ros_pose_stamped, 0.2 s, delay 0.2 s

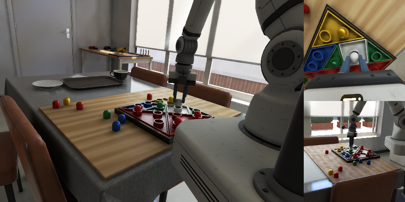R 497 16 77, 0 0 -100, -43 -90 0, 26. Camera -200 398 321, 89 -33 -32, -32 -94 9
pose: {position: {x: 0.4974, y: 0.0162, z: 0.0767}, orientation: {x: 0.976, y: -0.219, z: 0.001, w: 0.001}}
gripper: {position: 0.0260}

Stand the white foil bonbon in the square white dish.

pose: {position: {x: 0.4975, y: 0.0154, z: 0.0698}, orientation: {x: 0.976, y: -0.219, z: 0.001, w: 0.000}}
gripper: {position: 0.0226}
